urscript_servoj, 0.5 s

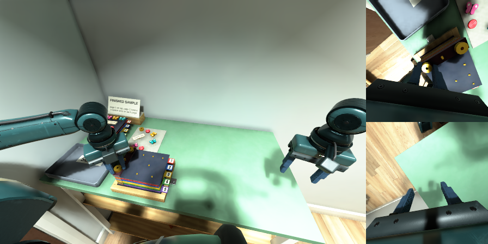R joints 100 55 -102 110 94 -84 64, 434 -240 938, 1 0 -100, 16 99 0, 68. L joints 59 82 -65 133 83 -89 -81, 314 316 903, 0 0 -100, 75 -66 0, 26. Torso joints 369. Base. Camera 112 25 1310, 76 22 -61, 28 -96 0
servoj([1.7510, 0.9562, -1.7856, 1.9209, 1.6387, -1.4709, 1.1147]) # right
rq_move(98) # right
servoj([1.0347, 1.4267, -1.1326, 2.3194, 1.4555, -1.5571, -1.4192]) # left
rq_move(196) # left
set_torso([0.369])
set_base([0.000, 0.000, 0.0000])

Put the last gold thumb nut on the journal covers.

servoj([1.0698, 1.4117, -1.1000, 2.2919, 1.4995, -1.6071, -1.4194]) # left
rq_move(176) # left
set_base([0.000, 0.000, -0.0002])
